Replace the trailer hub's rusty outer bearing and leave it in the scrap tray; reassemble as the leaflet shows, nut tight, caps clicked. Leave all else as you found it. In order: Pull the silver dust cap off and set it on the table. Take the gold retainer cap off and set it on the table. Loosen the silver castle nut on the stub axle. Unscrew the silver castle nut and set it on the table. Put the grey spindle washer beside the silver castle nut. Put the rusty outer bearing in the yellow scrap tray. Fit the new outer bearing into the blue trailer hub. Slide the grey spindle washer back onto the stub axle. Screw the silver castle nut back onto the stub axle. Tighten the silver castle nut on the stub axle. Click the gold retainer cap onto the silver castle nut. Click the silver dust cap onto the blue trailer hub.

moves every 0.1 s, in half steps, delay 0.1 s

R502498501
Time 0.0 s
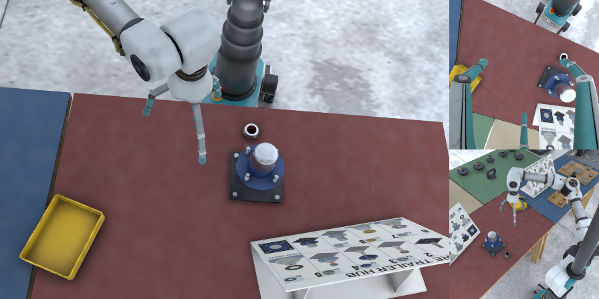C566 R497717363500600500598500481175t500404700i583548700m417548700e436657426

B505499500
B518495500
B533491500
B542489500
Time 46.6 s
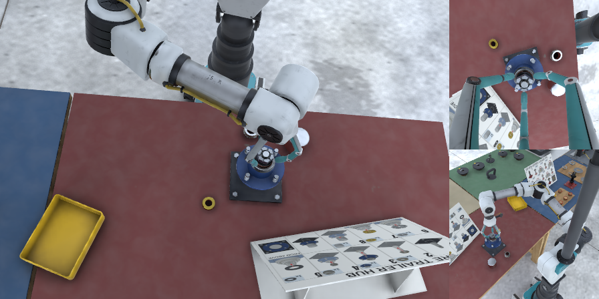C566 R543741355500600500581500558050t500468699i528515699m473516699e461668389

R502498501500584500500t500512500i490495500m510494500
R502498501500548500500t500512500i490495500m510494500
Rt500502499i496498499m503498499
Rt500512495i481490493m517489493
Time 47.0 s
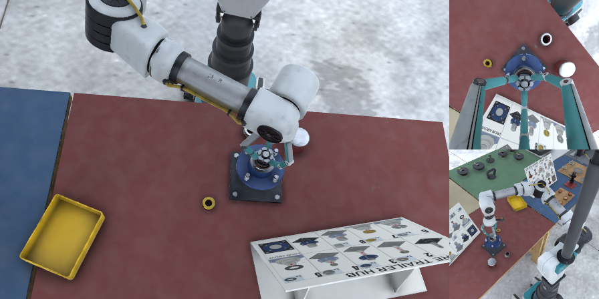C566 R544740355500600500599500516033t500478700i521512700m481512700e461666389

Rt500525490i466481484m532480485
Rt500532487i458478479m539476480
hold
Rt500530488
hold
R502494501
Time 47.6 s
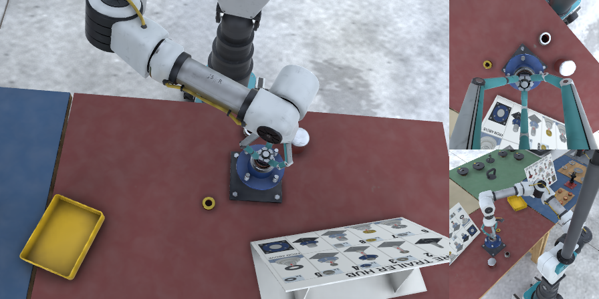C566 R543741355500600500599500515029t500480698i519511699m482511698e462666389

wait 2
R502494501498456501500
R502494501498410501500
R502494501500372500500
R502494501501358502500
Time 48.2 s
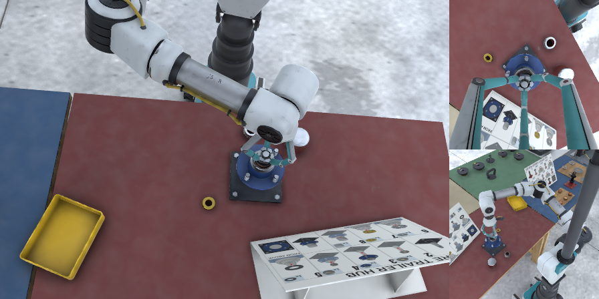C566 R544741355500600500591500540029t500480698i519511699m482511699e461667389

R502494501501356502500
R503494503500354500500
R503494503500354500500
R503494503500352500500t500529489i460476479m540477479
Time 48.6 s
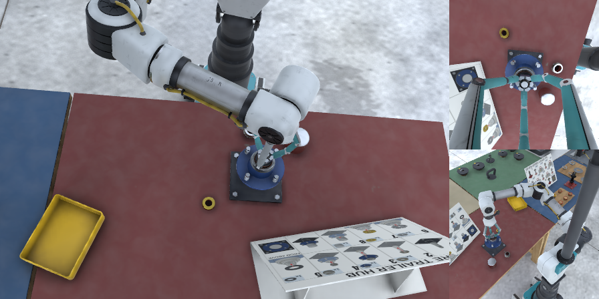C566 R544741355500600501536500593029t500480698i518512699m481511699e461670388

R503494503500352500500
R501494504498352501500
R501494502500352500500
R501494502500354500500
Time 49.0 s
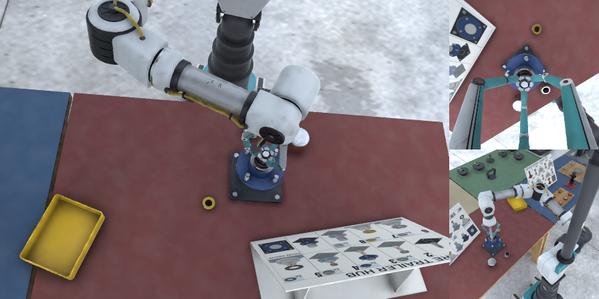C566 R544741355500600500457500590029t500480698i518511699m481511699e461673387

R501494502500354500500
R501494502500354500500
R501494502500352500500
R501494502500352500500
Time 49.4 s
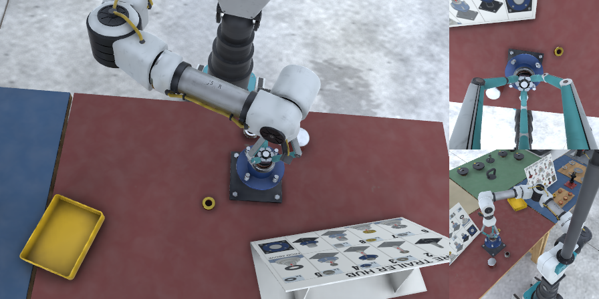C566 R544741355500600500402499522029t500480698i518511699m481510699e462676387

R501494502500352500500t500529489i461476480m541479479
R501494502500354500500e498502501
R500494500500354500500
R500494500500354500500
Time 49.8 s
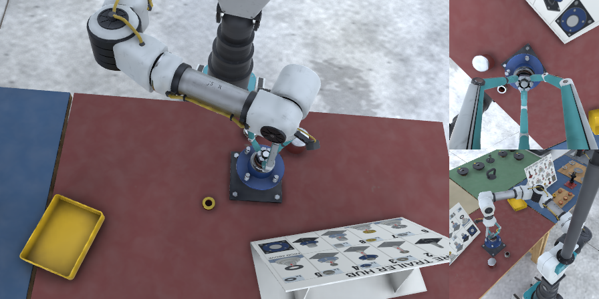C566 R544740355499600500411500454029t500479698i519510699m482511698e462677387

R500494500500352500500
R500494500500352500500
R500494500500352500500
R502494499500354500500
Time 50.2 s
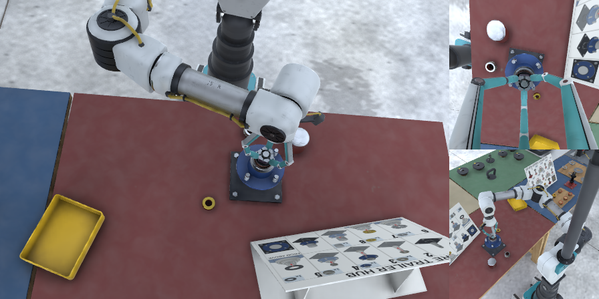C566 R544740355500600500472500404029t500479698i519510699m482511698e461678387

R502494499502354499500
R502494499502358499500t500522492i469483486m531483486
R502494499500384500500t500508498i489494497m511494497
R502494499500416500500t500499500i501500500m499500500
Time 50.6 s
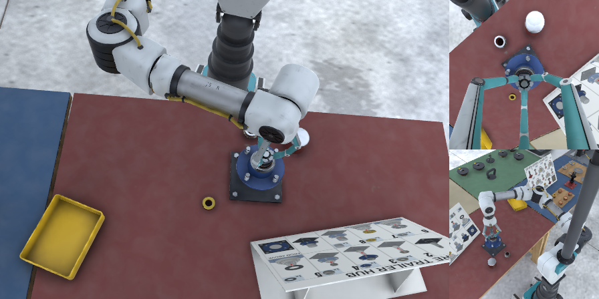C566 R544740355500600500549500413030t500479698i519510699m482511698e461679386

R502494501500452500500t500499500i501501500m499501500
R502496501t500499500i501501500m499501500
Rt500499500i501500500m498501500
Rt500495500i505503500m495503500
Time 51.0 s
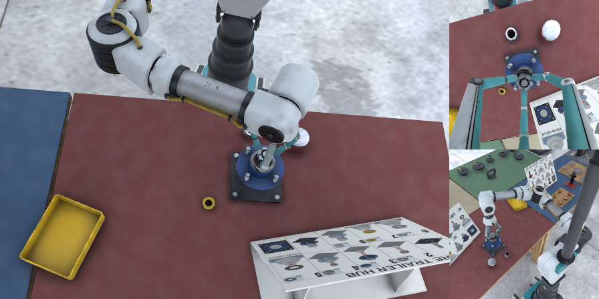C566 R544740355500600500571500430035t500476698i522512699m480512699e461680386

Rt500492501i506504500m494504501
Rm495503500
Rt500497501m497502500
hold
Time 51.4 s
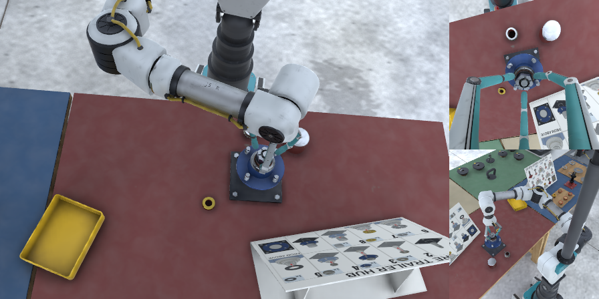C566 R544740355500600500572500430050t500468699i528516699m473516699e461680386

R501500502
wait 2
R503500503499544502500
R503498503499590502500
R503498503498626501500
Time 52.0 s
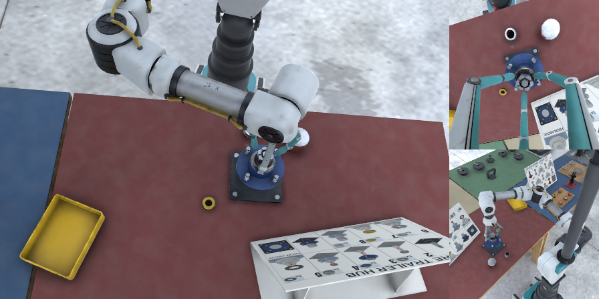C566 R543740355499600500558500419050t500468699i528516699m473516699e462679386

R502498501500640500500
R502498501500646500500
R502498501500648500500
R502498501498648501500
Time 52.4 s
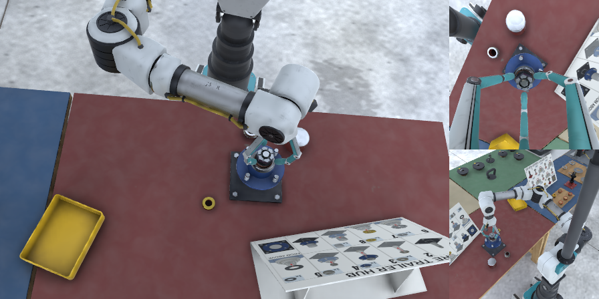C566 R543740355500600500494500400050t500468699i528516699m473516699e461679386

R502498501498646501500
R501498502498646501500
R502498501500646500500e497486503
R502498501500646500500
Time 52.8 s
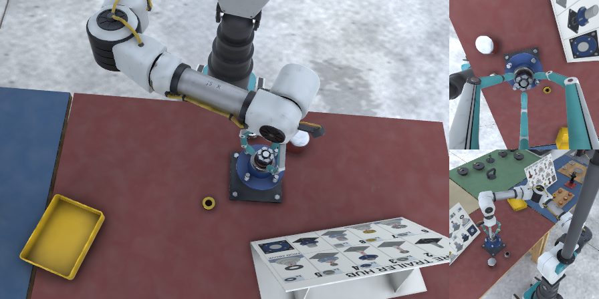C566 R543740355499600500424500435050t500468699i528516700m473516699e461678387

R502498501500648500500
R502498501498648501500
R502498501498648501500
R503498503498646501500
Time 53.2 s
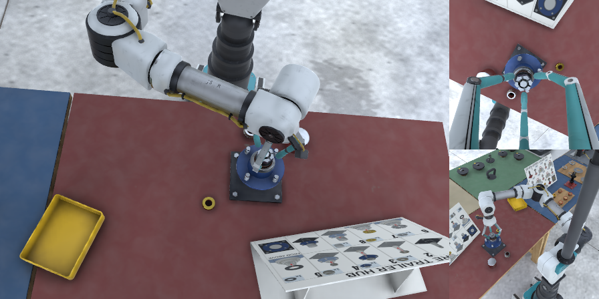C566 R543740355500600500401500510050t500468699i528516699m473516699e461675387

R503498503500646500500
R502498501500646500500
R501498502500646500500
R501498502498648501500
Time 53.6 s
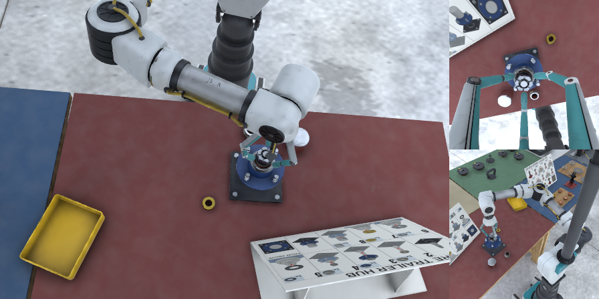C566 R544740355500600500438500579050t500468699i528516699m473516699e461673387

R501500502498648501500
R502500501500648500500
R502498501500646500500
R502498501500646500500
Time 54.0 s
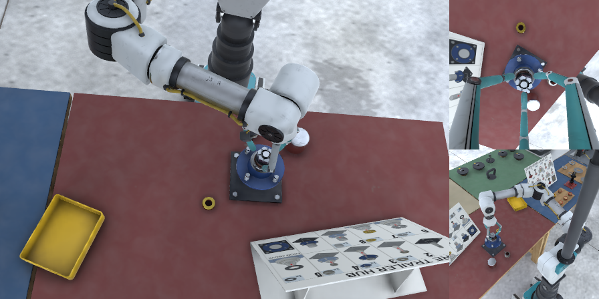C566 R543740355500600500524500597050t500468699i528516699m473516699e461671388

R502498501500646500500
R503498503500646500500
R502498501500642500500t500503500i498499500m502499500e500476506
R502498501500616500500t500508500i493496500m507496500
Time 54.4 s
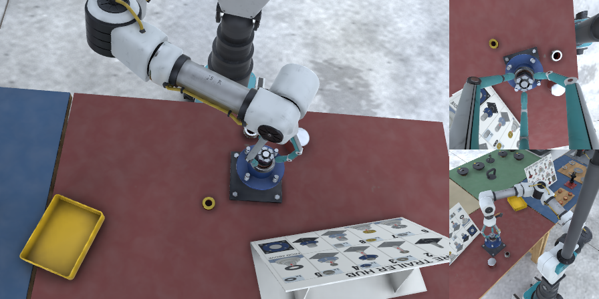C566 R543740355500600500581500559050t500468699i528516700m473516699e461669388

R502498501500584500500t500512500i490494500m510494500
R502498501500548500500t500512500i490494500m510494500
Rt500502499i496498499m503498499
Rt500513495i481490493m517489493
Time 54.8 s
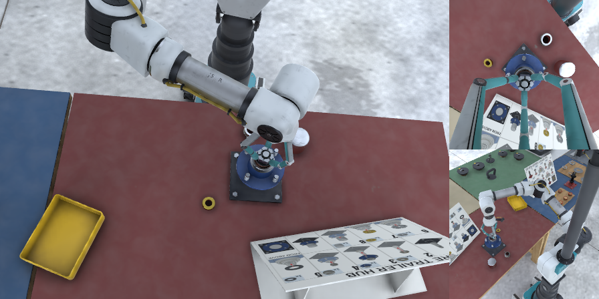C566 R543740355500600500599500517033t500479700i521511700m480512700e461666389

Rt500526489i466482484m532480484
Rt500532486i458477478m540476479
Rt500531487i459478479
Rt500530488m539476480
hold
R504494501
hold
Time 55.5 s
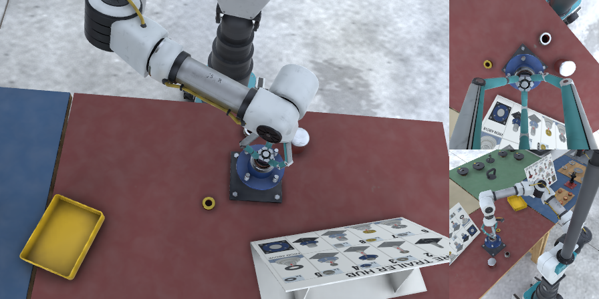C566 R543740355500600500599500515029t500481698i519511699m482511698e461666389

hold
R504494501500454500500
R504494501500410500500
R504494501500372500500
R502494501498358501500
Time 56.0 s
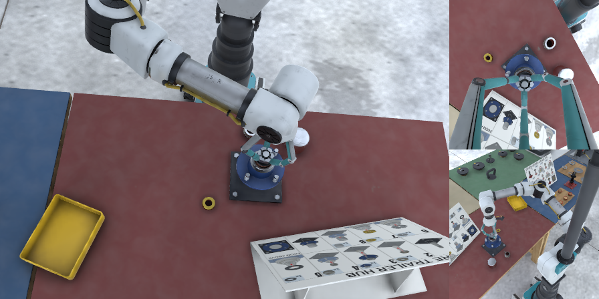C566 R543740355500600501587500549029t500481698i519511699m481511698e461667389

R503494503498352501500
R503494503498352501500
R503494503501352502500
R503492503501352502500
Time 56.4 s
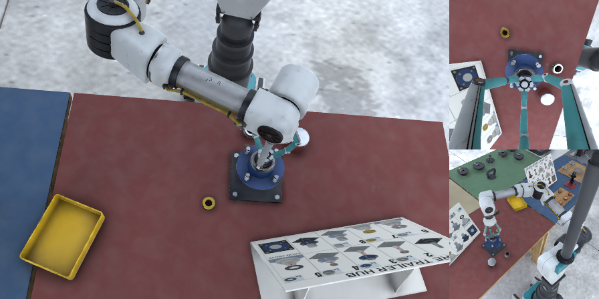C566 R544740354500600500534500594029t500481698i518512699m481511699e461670388

R503492503500352500500
R501492504500352500500t500529489m541477480
R501492504500352500500
R501492504500352500500
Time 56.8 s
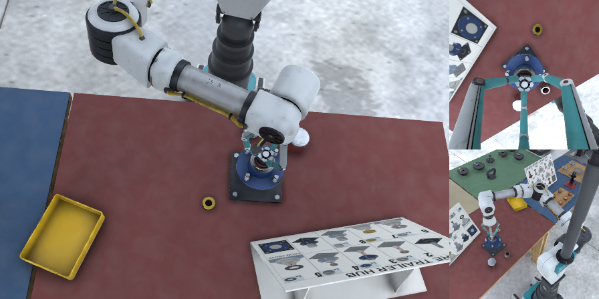C566 R544740354500600500456500590029t500480698i518512699m481511699e461673387

R501492502500352500500
R501492502500352500500m541478479
R499492502500352500500
R499492502500352500500
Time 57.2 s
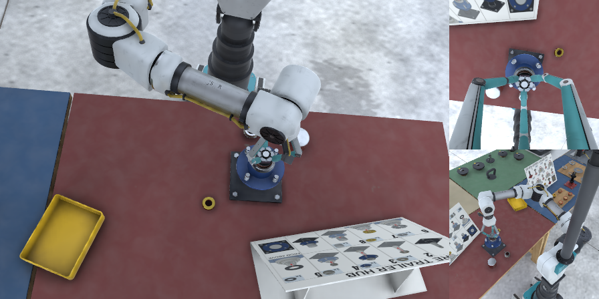C566 R544740355500600501404500530029t500480698i518511699m481510699e461675387

R499492502500352500500e498504501
R498492501500352500500
R498492501500352500500
R498492501500352500500i461477479m542479479
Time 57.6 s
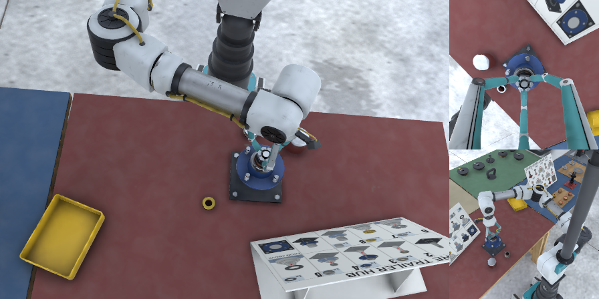C566 R544740355499600501413500451029t500480698i518511699m481510699e462676387

R498492501500352500500
R500492500499352498500
R499490498500352500500
R499490498500354500500
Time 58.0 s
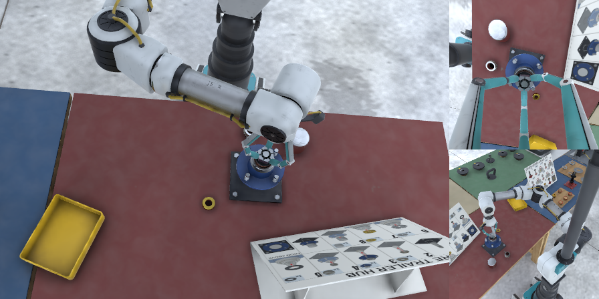C566 R544740355500600500475500403029t500480698i519510699m481511699e461678386

R499490498500368500500
R502492499500386500500
R502490499500412500500
R502490499500434500500
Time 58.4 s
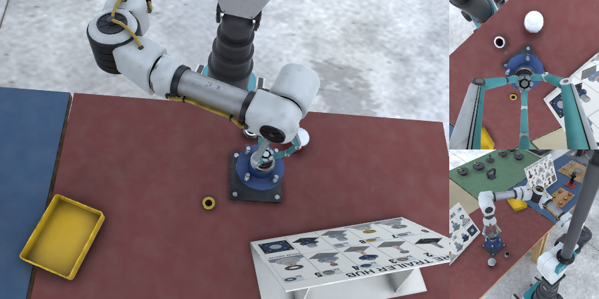C566 R544740355500600500545500410029t500480698i520510699m482511698e461679386

R502490499500458500500
R502498501i458478479m539477479
hold
hold
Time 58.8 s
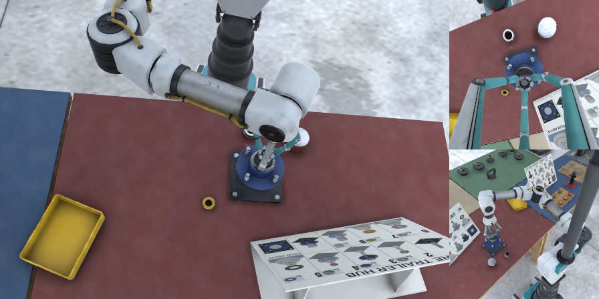C566 R543739355500600500564500423029t500480698i519510699m482512698e462679386

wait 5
R502500501
hold
Rt500529489i458479479m540476479
hold
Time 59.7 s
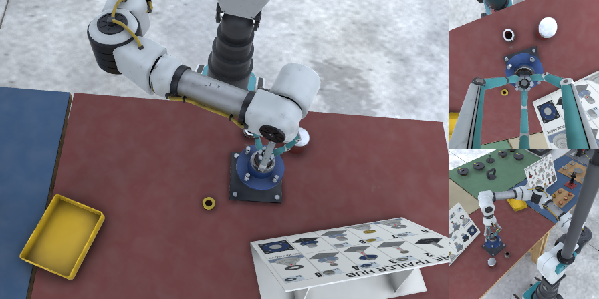C566 R544739355500600500565500424029t500480698i519511699m482511698e462680386

hold
R501482504500506500500
R501466504500514500500
R492444509500526500500
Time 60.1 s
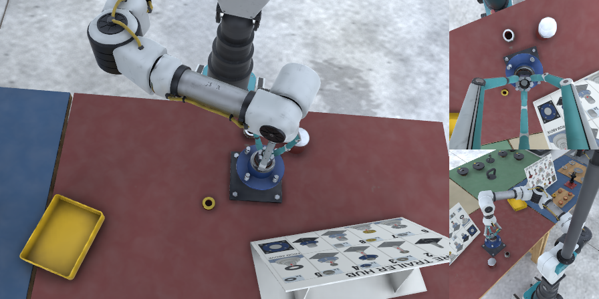C566 R544739355500600500564500423029t500480698i519511699m481511698e462680386

R480434516500534500500
R451450531500540500500
R424476548498542501500
R403518558500542500500
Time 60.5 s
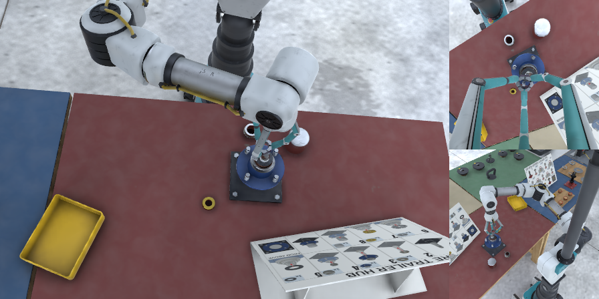C566 R539730357500600500549500413029t500480698i519511699m481511698e459675387

R397554562500542500500
R403584560502542501500
R414602555502542501500e401554540
R426616547502542501500
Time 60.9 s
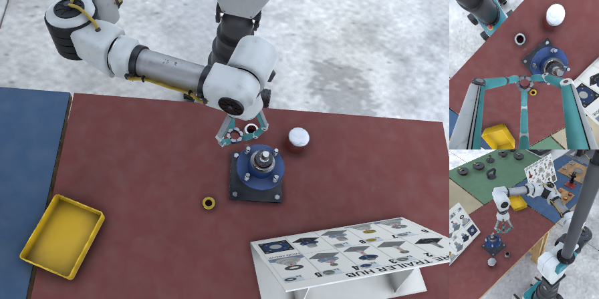C566 R523739367500600500527500404029t500480698i519511699m481511698e442679393

R439626539501542502500
R453634533500542500500
R466634525500542500500
R480618516500536500500
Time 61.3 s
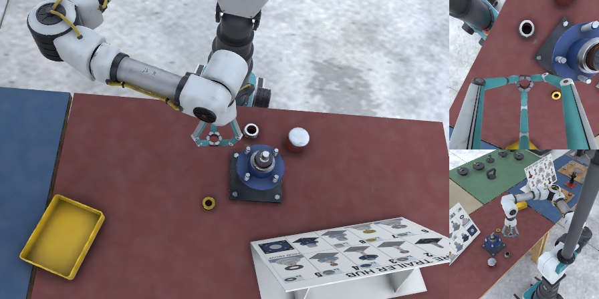C566 R513759372500600500504500400029t500480698i519511699m481511698e430689398

R490596509500530500500
R497566505
R501540502t500521493i468483486m532482485
R501520502t500507498i489494496m511494496
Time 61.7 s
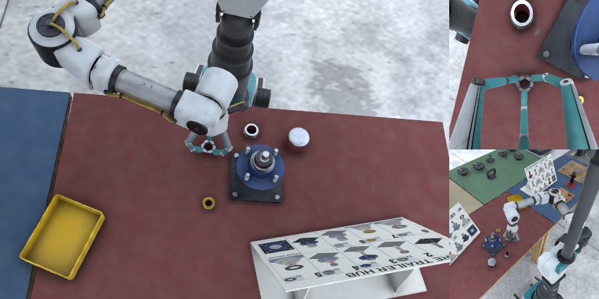C566 R511774374500600500488500401029t500480698i519511699m481511698e427698400

Rt500499500i501500500m499500500
Rt500499500i501501500m499500500
Rt500498500i501501500m499500500
R502498501t500498500i501501500m499501500
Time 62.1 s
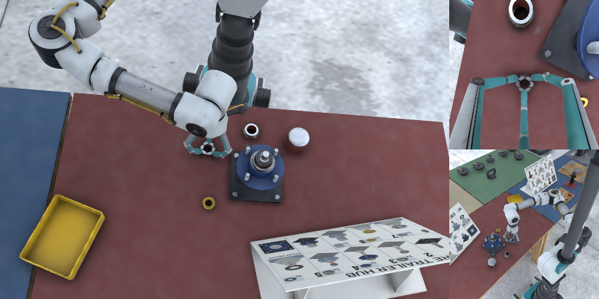C566 R511776374500600500488500401034t500478698i521512699m479512699e426700401

Rt500494500i505503500m495503500
Rt500492501i506503500m494504500
hold
hold
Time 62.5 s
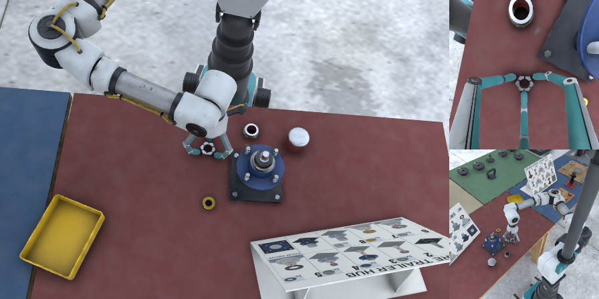C566 R511776374500600500488500401047t500471699i526515699m474515699e426700401

R502484501t500496500i503502500m496502500
R502466501
R506434500
R511406497
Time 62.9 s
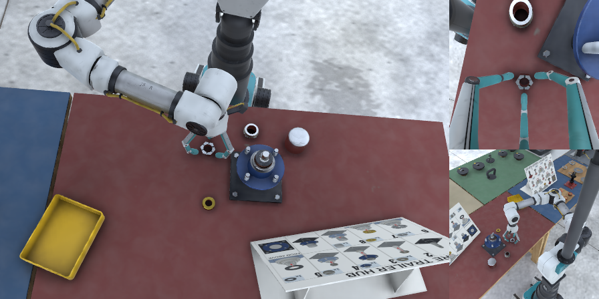C566 R511772374500600500488500401056t500466699i529517699m470518699e426698401

R520382490
R531370485e528430481
R546370478
R556374471
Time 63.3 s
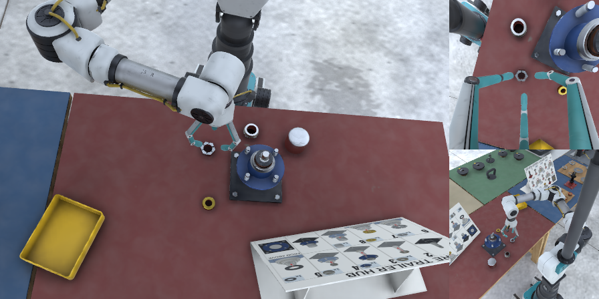C566 R514756372500600500488500401056t500466699i530517699m470518699e429691399

R570380462
R579390458
R592402452
R601422447
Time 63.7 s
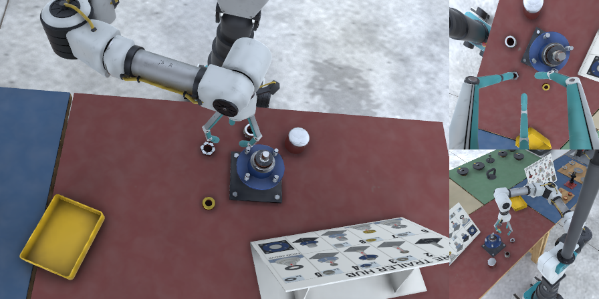C566 R524737366500600500488500401056t500466699i530517699m470518699e439680394

R602452444
R597486448
R572532462
R547564476
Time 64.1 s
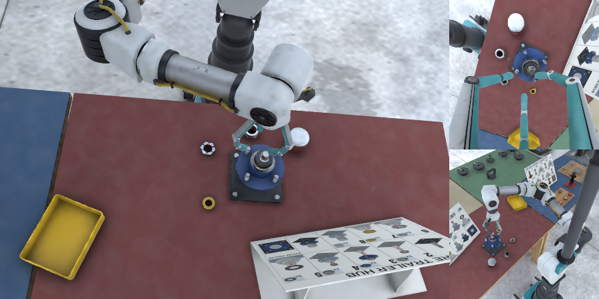C566 R541731356500600501488501401056t500466699i530517699m470518699e460674387

R521578487
R509570495
R504550501
R503530503t500502500i498499500m502499500
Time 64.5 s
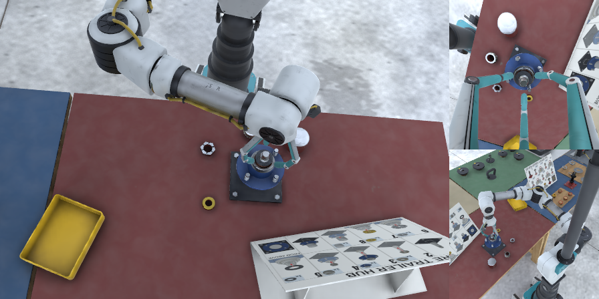C566 R544742354500600500488500401056t500466699i530517699m470518699e462679386

R501516504t500507500i493496500m506496500
R501508502t500511500i490494500m509494500
Rt500501500i499500500m500500501
Rt500507498i490494497m510494497
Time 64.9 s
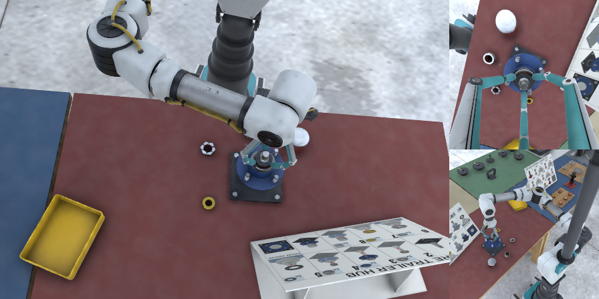C566 R543745355500600500488500401041t500473699i523514699m476513699e461682386

R502500501t500520494i475485491m525486491
Rt500534488i460476482m540477482
Rt500534488i460476481m538478483
Ri461474481
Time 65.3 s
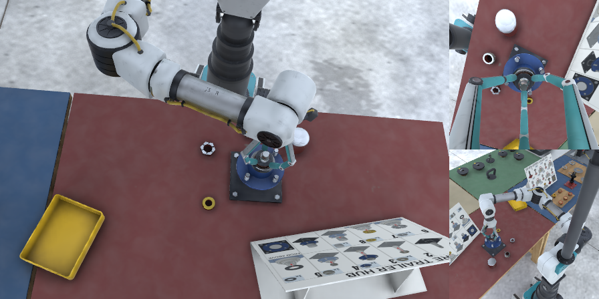C566 R543745355500600500488500401035t500475698i520514698m480512698e461682386

R502490501i462472481
R502478501i463472481
R502458501i463471481
R502438501
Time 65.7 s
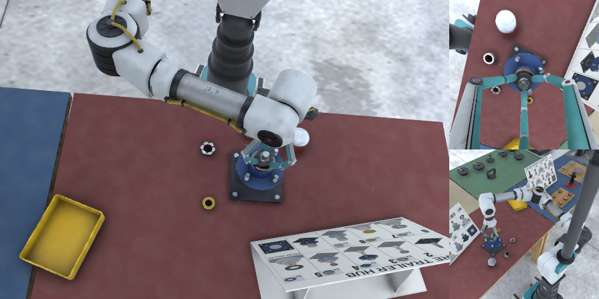C566 R543743354500600500488500401035t500475698i520514698m480512698e461681386

R494424508
R478420517
R453442531
R424476546i463471480m535478483
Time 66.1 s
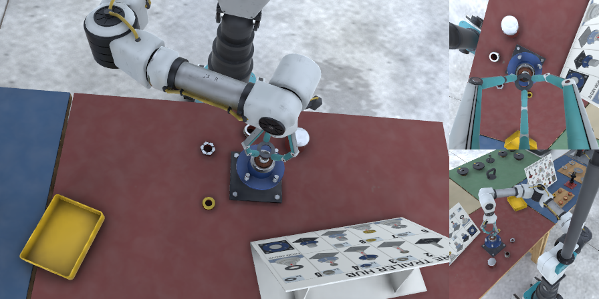C566 R542732356500600500488500401035t500475698i520514698m481512698e461676387

R406516555
R401550559e389528535
R405576558i464470480e394542538
R415592552
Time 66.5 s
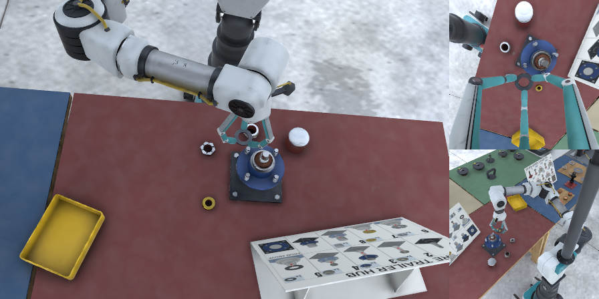C566 R527735364500600499488499401035t500475698i520514698m481512698e446677391

R426606547
R437616540
R450622534m534477484
R464626525
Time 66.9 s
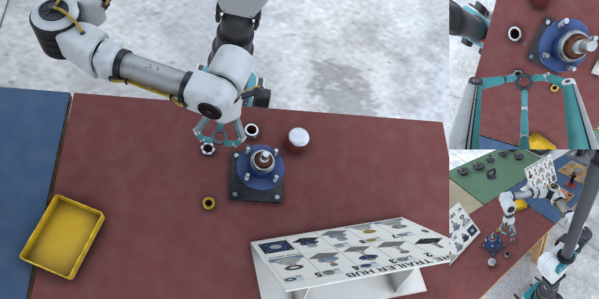C566 R515752371500600500488500401035t500475698i521513698m481512698e432685397

R478614517
R489596512
R495570506
R499544504
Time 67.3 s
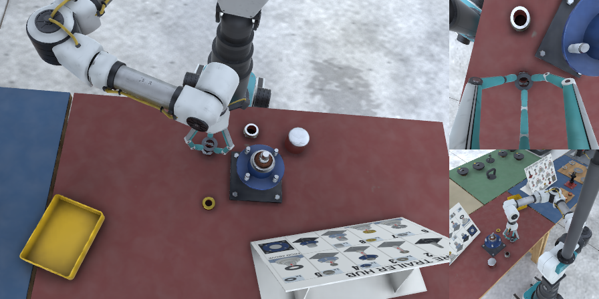C566 R511770373500600500488500401035t500474698i521513698m481512698e427695400

R501524502t500517495i481484492m517488493
R501512502t500499500i500500501m500500501
Ri501500500m499500500
R502502501t500499500i501501500m499501500
